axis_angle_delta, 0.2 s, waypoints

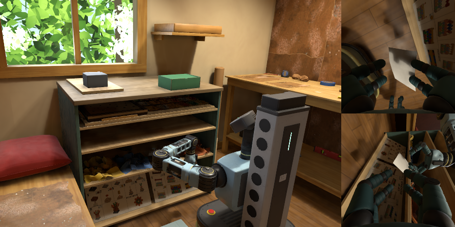R 370 -87 306, 50 85 -14, 7 12 99, 21, tips 19 -18 131, 19 19 131, -19 19 131, -19 -19 131. L 442 65 329, 1 0 -100, 91 -41 1, 44, tips 19 30 114, 19 -30 114, -19 -30 114, -19 30 114. Base. Camera -752 958 1180, 81 -50 -29, -51 -86 4

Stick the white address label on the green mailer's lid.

right position: 0.0 0.0 0.0; rotation: -0.11 -0.06 -0.99 0.1; gripper: 2.2; thumb: 0.0 0.0 0.0; index: 0.0 0.1 0.0; middle: 0.0 0.0 0.0; ring: 0.0 0.0 0.0
left position: 0.1 -0.2 0.6; rotation: 0.01 0.02 -1.00 5.2; gripper: 4.4; thumb: 0.0 0.2 0.0; index: 0.0 0.0 0.0; middle: 0.0 0.0 0.0; ring: 0.0 0.0 0.0
